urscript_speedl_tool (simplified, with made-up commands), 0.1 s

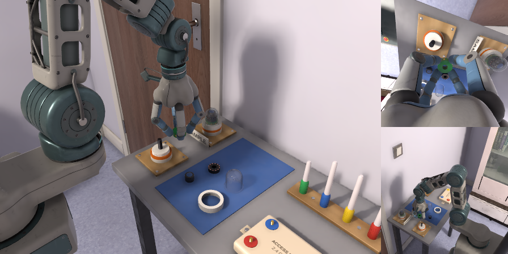R -52 494 715, 1 100 0, 98 -1 18, 31, tips 0 -24 157, 26 0 158, 0 26 157, -24 0 157. Camera 591, -2 56 83, 100 4 0

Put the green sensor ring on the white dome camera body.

speedl(in_tool([0.032, -0.153, 0.020, -0.02, 0.05, -0.65]), a=5)
rq_move(229)
set_thumb([0.000, 0.000, 0.000])
set_index([0.000, 0.000, 0.000])
set_middle([0.000, 0.000, 0.000])
set_ring([0.000, 0.000, 0.000])
